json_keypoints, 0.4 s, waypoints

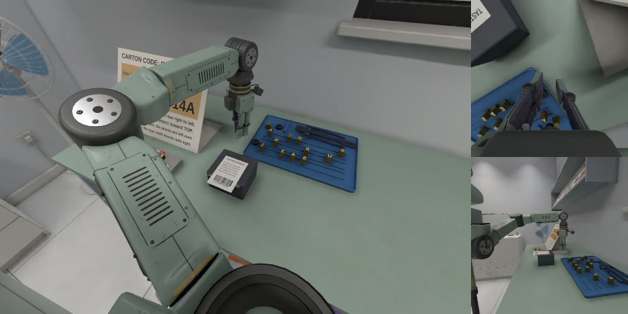R 728 202 904, -1 0 -100, 59 81 0, 24. Base. Head 21 46. Camera 231 28 1320, 64 24 -73, 35 -94 0
{"arm": {"points": [728.9, 201.7, 1024.5, 715.5, 184.0, 904.5, 741.1, 219.3, 904.4]}, "base": [0.0, 0.0, 0.000], "head": [0.360, 0.811]}

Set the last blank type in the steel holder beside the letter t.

{"arm": {"points": [845.1, 135.3, 1009.3, 840.7, 114.1, 889.3, 849.5, 156.8, 889.4]}, "base": [0.0, 0.1, 0.000]}
